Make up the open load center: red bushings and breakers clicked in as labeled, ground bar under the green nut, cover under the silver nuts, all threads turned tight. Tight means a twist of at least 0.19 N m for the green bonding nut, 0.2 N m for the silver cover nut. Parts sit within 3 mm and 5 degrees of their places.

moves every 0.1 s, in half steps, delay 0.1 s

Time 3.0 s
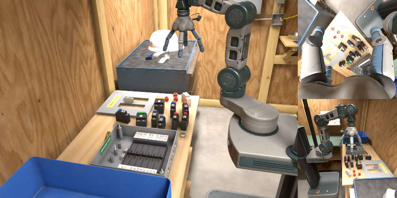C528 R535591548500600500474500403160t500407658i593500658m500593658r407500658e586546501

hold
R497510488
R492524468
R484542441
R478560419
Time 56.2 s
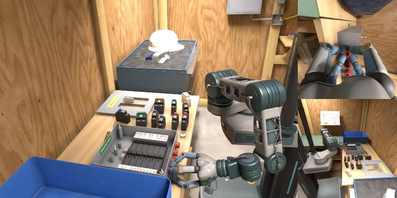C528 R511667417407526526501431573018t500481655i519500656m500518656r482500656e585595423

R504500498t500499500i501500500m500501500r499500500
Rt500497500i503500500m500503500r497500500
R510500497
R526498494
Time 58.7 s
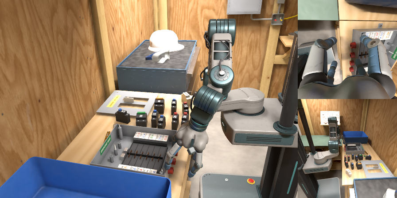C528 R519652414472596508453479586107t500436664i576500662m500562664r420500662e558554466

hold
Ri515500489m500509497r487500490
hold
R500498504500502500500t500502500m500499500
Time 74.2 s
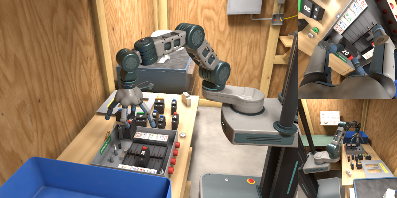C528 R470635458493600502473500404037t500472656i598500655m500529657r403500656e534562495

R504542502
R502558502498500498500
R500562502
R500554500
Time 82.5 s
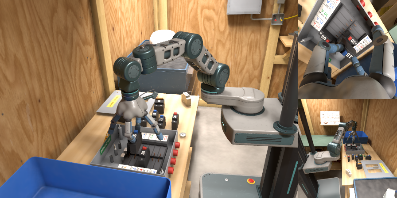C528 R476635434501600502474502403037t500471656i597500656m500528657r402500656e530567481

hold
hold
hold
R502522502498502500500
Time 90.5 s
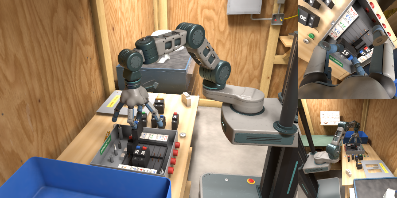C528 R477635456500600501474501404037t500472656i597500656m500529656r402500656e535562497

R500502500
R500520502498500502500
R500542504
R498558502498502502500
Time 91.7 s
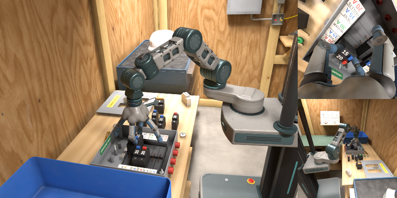C528 R476655456499600499472499404037t500472656i597500656m500529656r403500656e533567497

R500524500
R498528500
R498532500
R498534500
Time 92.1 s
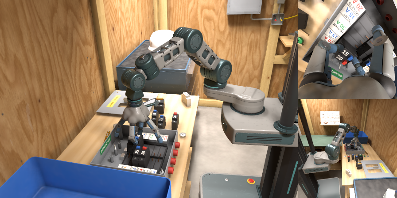C528 R476655456498600499472499404037t500472656i597500656m500529656r403500656e532567496

R498530500
R498514500
R498496500
R500494502
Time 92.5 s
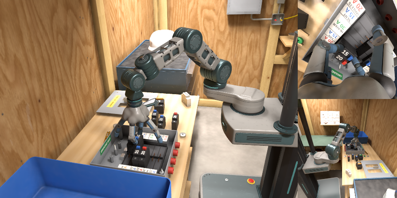C528 R476655456499600500473499404037t500472656i597500656m500528656r403500656e532567496

R500494502
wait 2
R500498500t500509496m500485494
Rt500500499m500500499
Rt500498500m500502500
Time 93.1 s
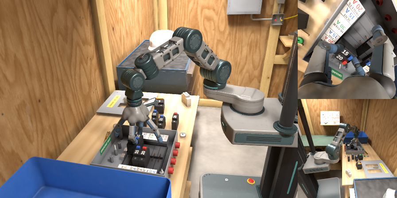C528 R476655456499600499472499404038t500472656i597500656m500529657r403500656e533566497

R500492500t500496500m500504500
R500472504m500503500
R503456512500498500500
R510452535t500497500i513500493m500502500r487500493
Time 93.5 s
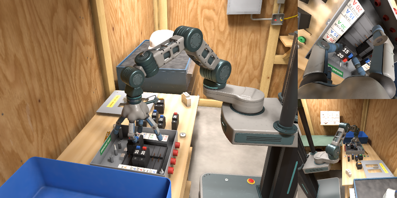C528 R476651457498600499473499404046t500468656i597500656m500533657r403500656e533565497

R518460563500496498500t500497501i517500490m500502501r484500490
R526480590500496498500t500497501i521500486m500502501r485500491e539478565
R532500608502496500500i514500490r486500490e545482571
R534508616502494500500i511500491m500501500r488500491
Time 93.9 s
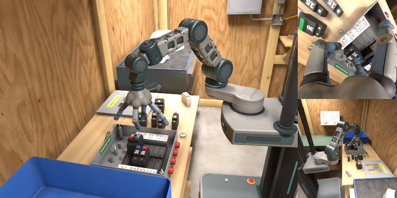C528 R481644472499600499475499403051t500465657i615500646m500535657r388500648e540560507

R534510614500494498500t500499500i507500494m500501500r490500492
R534510614500494498500
R534510616r497500497
R534510616502496500500
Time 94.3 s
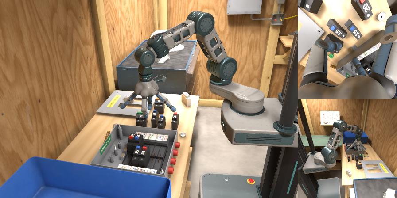C528 R488647497499600499480499402053t500464657i623500639m500536658r377500639e550556522

R532510616502494498500m500501500
R532510616500494498500
R534510614500496500500
R534508608502496500500
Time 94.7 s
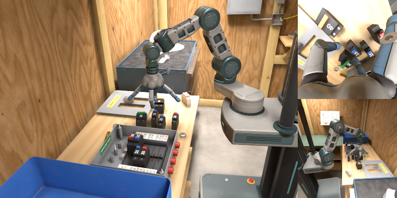C528 R496649522499600499483499401054t500464657i623500638m500537658r376500638e559553533

R529506596502496500500
R521506573
R513504549
R506502524
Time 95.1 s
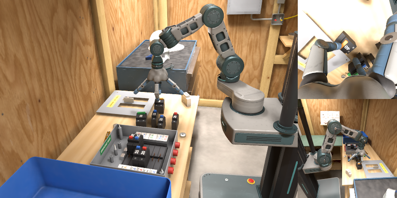C528 R502650541499600500486499401054t500464657i623500638m500537658r376500638e566552541

R500502506500498500500
hold
hold
R502516498502502498500
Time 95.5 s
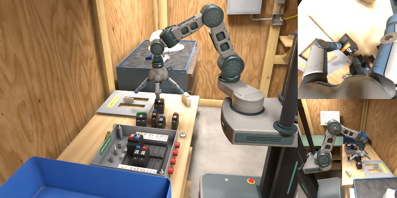C528 R502651542499600499487499401054t500464657i623500638m500537658r376500638e567552542

R502532498
R500538498502500498500e484514499
R500530500t500505500m500494500
R500518500t500511500m500488500
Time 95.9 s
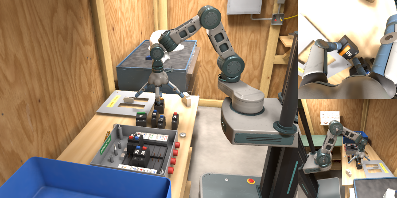C528 R502657542501600501486501401054t500464657i623500638m500537658r376500638e564554542

R500508500t500511500m500488500
Rt500502500m500496499
Rt500506496i498500502m500488494r502500502
Rt500514492i495500504m500476487r505500504
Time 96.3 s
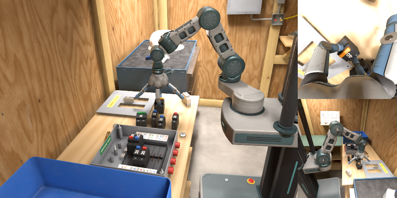C528 R502658542500600501486501401041t500470658i623500638m500530658r376500638e563554542

Rt500519490i493500506m500471484r507500506
R500496498t500518492i493500505m500473486r507500506
R500476498t500518492i493500505m500472485r507500505
R498450494i493500505r507500505
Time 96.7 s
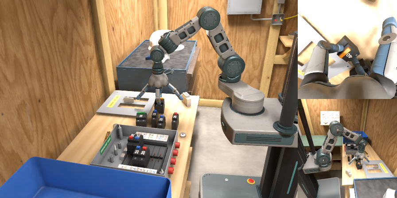C528 R502658542501600501486501401037t500472656i616500644m500528657r383500644e563554542

R495424482i493500505r507500505
R487408463500502500500i493500505r507500505
R477416433i493500504r507500505
R470438408500504500500i493500504r506500504
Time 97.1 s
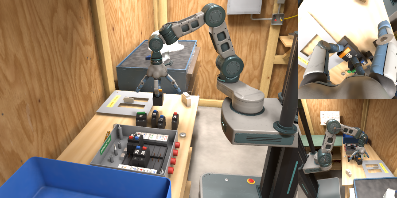C528 R500641536500600501485501401037t500472656i609500650m500528657r391500650e568551540

R464464392500504498500i493500504r503500502
R462482384500504498500r500500499
R462492384500504500500i495500503r499500499
R462494384500504500500i495500503r500500499
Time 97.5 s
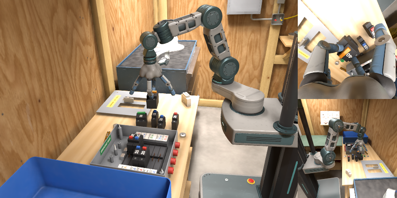C528 R493635513501600501482501402037t500472656i602500654m500528657r395500653e561551532

R462494384500504500500r504500502e446522446
R462496384500504500500
R464496386498504500500r506500503
R462494384498504500500
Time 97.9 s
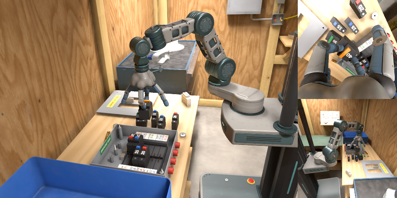C528 R484634488501600502479502402037t500472656i597500656m500528657r398500654e549555519

R462494384500504502500
R462494384500504502500r503500501
R464494384
R462496386500504500500
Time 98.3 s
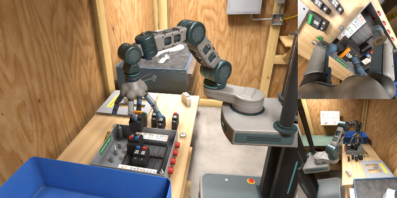C528 R476632463501600501476502403037t500472656i597500656m500528657r402500655e537560503

R464500392
R469504402500504502500
R479510431
R487516459
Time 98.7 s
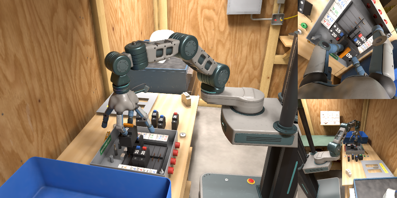C528 R468633440502600502473502404037t500472656i597500656m500528657r403500656e526569484

R493512484
hold
hold
hold
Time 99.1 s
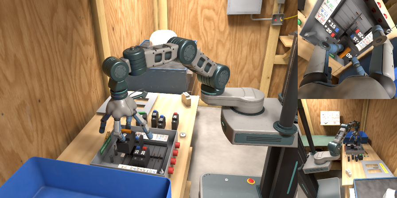C528 R467635437501600502473502404037t500472656i597500656m500528657r403500656e524571479

hold
hold
R502520502498500500500
R502542504
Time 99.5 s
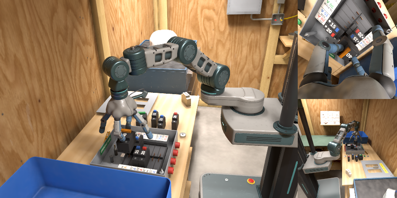C528 R467636437501600502473502404037t500472656i597500656m500528657r403500656e524571479

R502556506498500500500e495520514
R502560502
R504552500
R506538500
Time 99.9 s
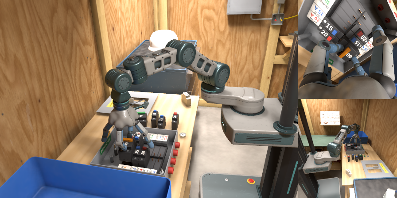C528 R468648438501600501473501404037t500472656i597500656m500528657r403500656e524575481

R504526500
R502522502
R500520500
R502516500
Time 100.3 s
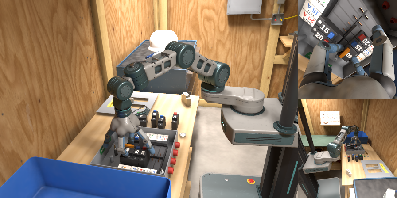C528 R468654437501600500473501404037t500471656i597500656m500528657r403500656e523577481

R502520500
R500526500
R502532500
R502536500
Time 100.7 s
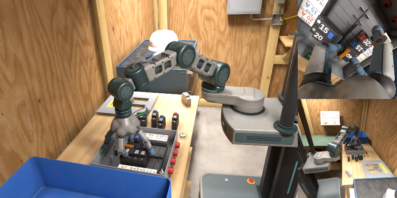C528 R468655438500600500473500404037t500472655i597500656m500528656r403500656e523577482

R502536502
R502532502
R502512500
R502492500
